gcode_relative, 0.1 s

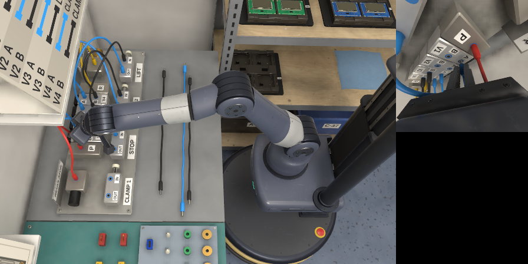R 753 -1 75, 53 -30 -79, 50 86 1, 12. Base. Camera 426 545 1073, -4 -48 -88, -100 1 4

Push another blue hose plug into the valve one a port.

G91 G1 X0.0 Y0.0 Z0.0 A0.0 B0.0 C0.0 S0.2
